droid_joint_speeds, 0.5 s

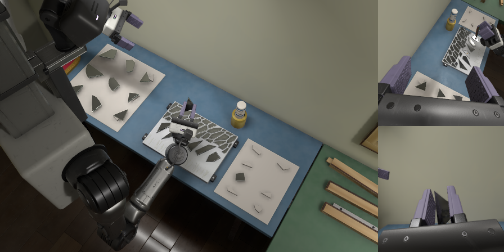R joints -11 0 -11 119 -64 21 -99, 444 -89 218, 76 47 45, 59 -79 -16, 24. L joints 138 65 -146 135 74 -15 -157, 440 205 341, 49 -66 -57, -81 -59 0, 94. Torso joints 469. Base. Camera 11 -609 1323, 30 37 -88, 76 -65 -1

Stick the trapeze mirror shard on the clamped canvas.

[0.07, 0.27, -0.33, 0.02, -0.10, -1.02, 0.14, 0.80, 0.00, 0.00, 0.00, 0.00, 0.00, 0.00, 0.00, 0.00, 0.000, 0.000, 0.000, 0.000]
